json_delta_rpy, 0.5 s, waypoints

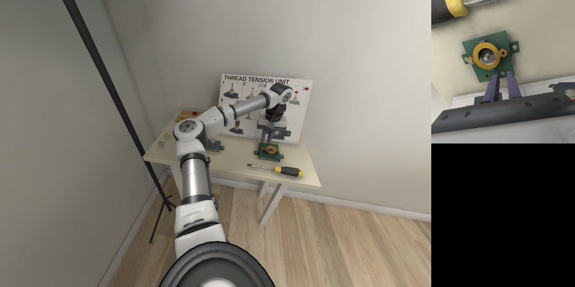R 775 -224 49, 0 0 -100, 18 98 0, 18. Base. Head 1 42. Camera 253 2 496, 74 2 -67, 2 -100 0

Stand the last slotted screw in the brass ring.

{"arm": {"position": {"x": 0.0, "y": -0.1, "z": -17.4}, "rotation": {"roll": 0.0, "pitch": -0.4, "yaw": 7.8}}, "base": {"forward": 0.1, "left": 0.1, "turn_left": 0.0}}
